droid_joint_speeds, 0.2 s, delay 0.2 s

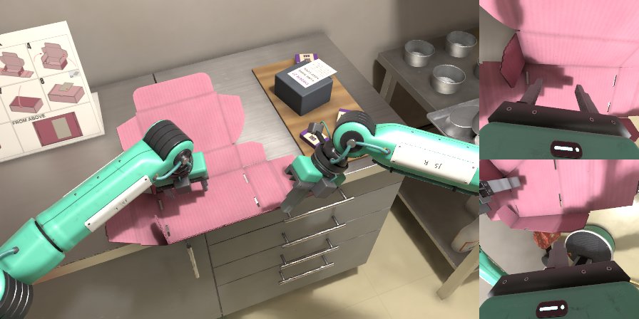R joints 119 60 -107 111 -49 67 -136, 521 -202 84, 0 58 -81, 2 -81 -58, 0. L joints 100 14 -87 80 -90 88 -120, 667 -19 40, 20 -8 -98, -11 -99 6, 68. Torso joints 437. Base. Camera 105 15 786, 62 -18 -76, -32 -95 -4

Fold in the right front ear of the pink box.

[-0.33, 0.09, -0.03, -0.05, 0.10, -0.25, -0.37, 1.00, -0.08, -0.02, -0.07, -0.01, -0.08, -0.07, 0.02, 0.38, -0.002, 0.000, 0.000, 0.00]
